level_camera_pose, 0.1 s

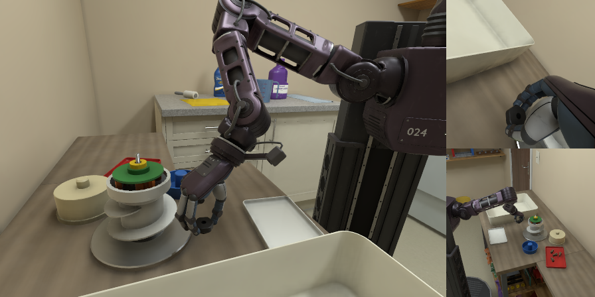R -24 259 334, -1 100 0, -82 0 -57, 26, tips 13 19 104, 20 57 105, 6 58 105, -9 34 51, -17 33 46. Base. Camera 1139, 1 34 94, 100 -4 0
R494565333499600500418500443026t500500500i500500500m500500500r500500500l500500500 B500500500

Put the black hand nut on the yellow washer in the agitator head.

R488553337500600500415500447011t502522493i498488496m500489496r500500499l500501499
